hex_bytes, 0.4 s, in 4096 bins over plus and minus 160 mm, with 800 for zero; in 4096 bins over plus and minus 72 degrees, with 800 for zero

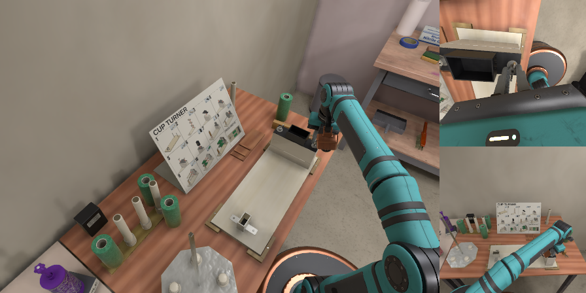R 396 780 712, 0 100 0, 95 0 -30, 15. Base. Camera 948, 1 76 65, 100 -2 0

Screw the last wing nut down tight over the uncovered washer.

8027F8845800800800FFF800800800
